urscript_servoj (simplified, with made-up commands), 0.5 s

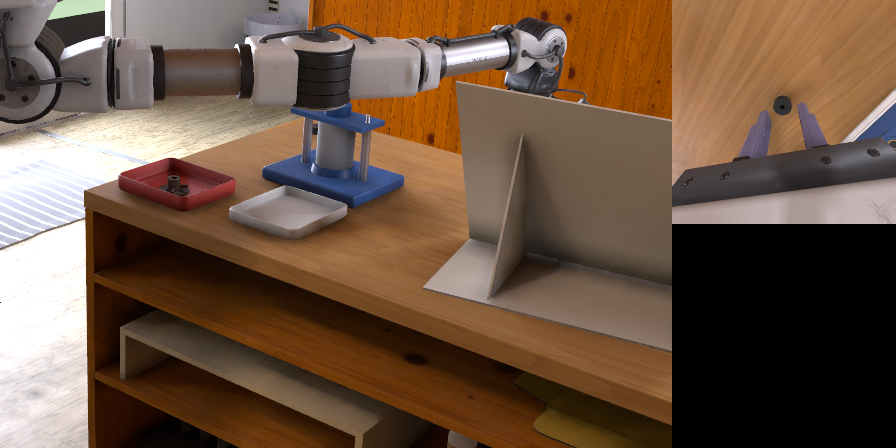R joints 20 91 -87 30 88 -93 -160, 949 -61 43, -1 1 -100, -18 -98 -1, 35. Torso joints 578. Base. Camera -37 -1320 608, 44 81 -38, 89 -45 7
servoj([0.3523, 1.5814, -1.5103, 0.5248, 1.5373, -1.6161, -2.7863])
rq_move(173)
set_torso([0.578])
set_base([0.000, 0.000, 0.0000])

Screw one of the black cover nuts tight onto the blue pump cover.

servoj([0.3501, 1.5563, -1.5108, 0.5273, 1.5225, -1.5923, -2.7904])
set_base([0.000, 0.000, 0.0001])
